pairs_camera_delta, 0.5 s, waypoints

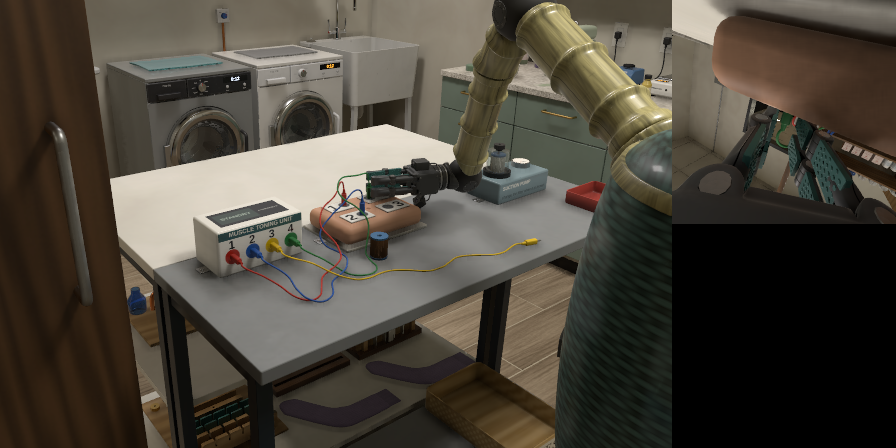R 95 -96 1542, -96 11 -26, 28 39 -88, 24. Base. Camera 1478, 0 -92 -40

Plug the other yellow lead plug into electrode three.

position x=+71 y=-16 z=-25 rotation rx=+3.8 ry=+4.1 rz=-12.1 grip=+16 | base forward=+0 left=+0 turn_left=+0.0
